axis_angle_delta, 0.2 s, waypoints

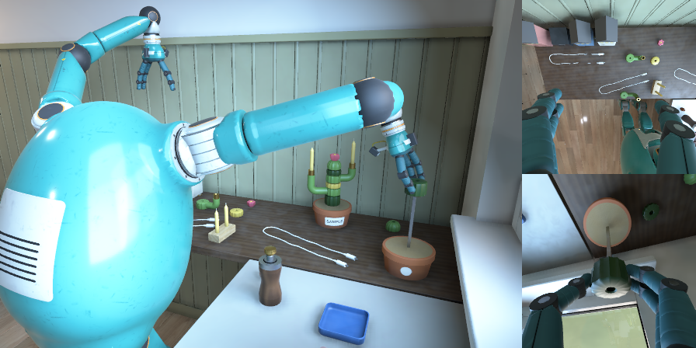R 455 -610 996, -5 -42 -91, 99 -15 2, 44, tips 0 -30 145, 12 30 146, -12 32 146. L 520 305 1226, 0 0 -100, 0 -100 0, 126, tips 0 75 145, 12 -74 147, -12 -74 147. Base. Camera -561 -662 1319, 85 43 -30, 44 -90 -1

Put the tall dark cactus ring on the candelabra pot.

right position: 0.0 0.0 -0.5; gripper: 2.9; thumb: 0.0 2.8 -1.0; index: 0.0 -2.2 -0.6; middle: 0.0 -2.4 -0.7
left position: 0.0 0.0 0.0
base: 0.0 0.0 0.0
